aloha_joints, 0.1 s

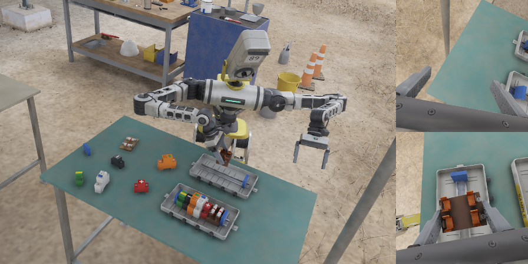R joints 92 43 -84 121 -87 61 5, 391 -22 126, 15 55 -82, 96 -27 0, 71. L joints 8 97 8 127 84 -64 -146, 431 338 186, 64 -9 -77, -14 -99 0, 110. Torso joints 355. Base. Camera 1565 -172 1067, -82 1 -58, -7 99 12
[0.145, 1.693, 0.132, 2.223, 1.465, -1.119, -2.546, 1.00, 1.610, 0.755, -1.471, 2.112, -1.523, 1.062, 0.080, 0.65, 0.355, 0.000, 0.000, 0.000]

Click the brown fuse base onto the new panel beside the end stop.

[0.143, 1.696, 0.134, 2.223, 1.468, -1.117, -2.547, 1.00, 1.616, 0.607, -1.537, 2.062, -1.663, 1.015, 0.265, 0.56, 0.355, 0.000, 0.000, 0.000]
